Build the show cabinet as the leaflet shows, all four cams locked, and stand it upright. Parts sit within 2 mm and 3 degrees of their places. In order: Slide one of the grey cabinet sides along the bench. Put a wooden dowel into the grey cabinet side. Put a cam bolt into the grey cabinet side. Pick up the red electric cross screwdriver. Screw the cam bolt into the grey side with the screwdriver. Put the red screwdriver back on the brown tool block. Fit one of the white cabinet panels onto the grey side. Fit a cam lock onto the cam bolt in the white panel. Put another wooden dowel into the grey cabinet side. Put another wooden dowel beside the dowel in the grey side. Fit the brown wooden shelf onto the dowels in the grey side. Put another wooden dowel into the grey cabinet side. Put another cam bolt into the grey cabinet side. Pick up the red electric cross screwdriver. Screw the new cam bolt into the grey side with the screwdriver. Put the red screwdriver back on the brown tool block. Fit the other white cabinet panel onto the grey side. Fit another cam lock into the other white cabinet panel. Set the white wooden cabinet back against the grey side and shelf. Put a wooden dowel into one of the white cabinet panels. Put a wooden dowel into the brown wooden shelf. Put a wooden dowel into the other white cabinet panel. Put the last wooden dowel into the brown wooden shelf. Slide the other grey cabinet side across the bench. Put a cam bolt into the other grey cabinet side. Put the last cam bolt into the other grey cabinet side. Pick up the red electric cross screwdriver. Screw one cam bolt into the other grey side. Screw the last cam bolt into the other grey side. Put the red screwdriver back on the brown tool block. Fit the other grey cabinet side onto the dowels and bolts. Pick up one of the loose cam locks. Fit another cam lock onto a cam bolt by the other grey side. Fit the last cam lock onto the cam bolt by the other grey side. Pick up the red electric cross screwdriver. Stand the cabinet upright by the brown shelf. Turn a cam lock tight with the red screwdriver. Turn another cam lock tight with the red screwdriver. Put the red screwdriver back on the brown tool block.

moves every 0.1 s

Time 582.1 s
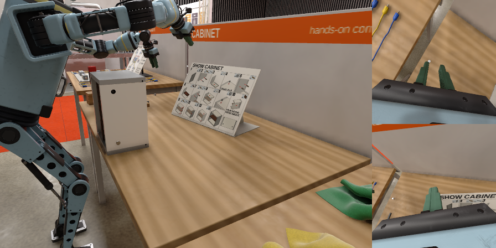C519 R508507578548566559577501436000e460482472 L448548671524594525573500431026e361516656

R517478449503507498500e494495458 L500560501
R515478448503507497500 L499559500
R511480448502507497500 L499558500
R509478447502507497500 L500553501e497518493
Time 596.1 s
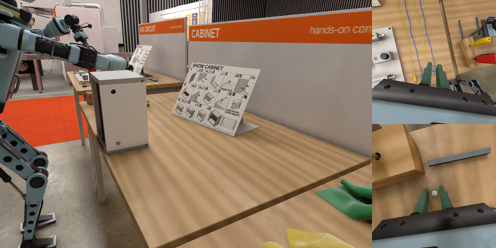C519 R403593619483594530587500550026e384521534 L336522681542591502506500400012e242502684

hold
hold
hold
hold
R500500499500500500474
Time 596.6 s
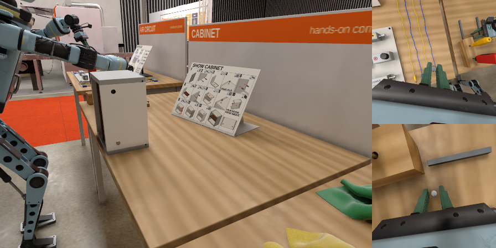C519 R403594619483594530587500550026e384522534 L336522681542591502506500400012e242502684

hold
R500500500
hold
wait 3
R500495500
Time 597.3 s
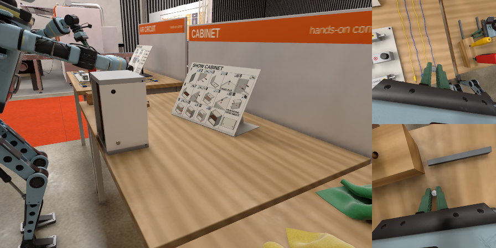C519 R403594619483594530587500550012e384522534 L336522681542591502506500400012e242502684

R500489500
R501479499500501501500e508486495
R502470497499503502500
R505461493499509505500
